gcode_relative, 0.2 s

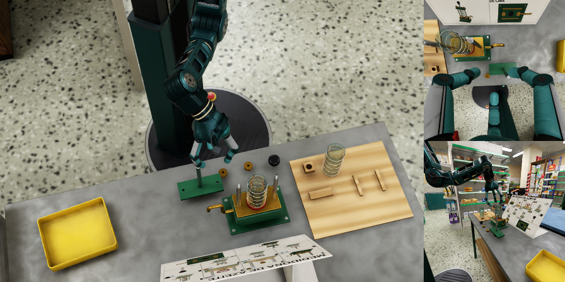R 241 -403 242, 13 -21 -97, -99 -12 -10, 60, tips 0 -38 152, 33 19 152, -33 19 152. Base. Camera 599 -1050 1668, -23 42 -88, 90 42 -4

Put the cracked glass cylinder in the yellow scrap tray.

G91 G1 X11.4 Y3.8 Z4.4 A-3.5 B-1.0 C7.6 S64.3
M100 (thumb) 0.0 -2.2 0.0
M100 (index) 1.5 0.9 0.0
M100 (middle) -1.3 0.8 0.0
